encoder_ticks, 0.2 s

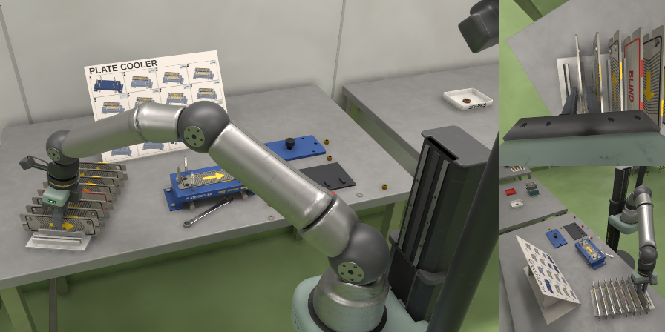R joints 43 53 7 63 -2 50 -15, 605 -448 56, 24 -10 -97, -39 -92 0, 16. Torso joints 462. Camera 461 558 856, -27 -77 -57, -95 32 2
2541,2650,2130,2762,2026,2621,1872,16,462

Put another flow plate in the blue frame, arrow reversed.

2541,2650,2130,2762,2026,2621,1872,0,462
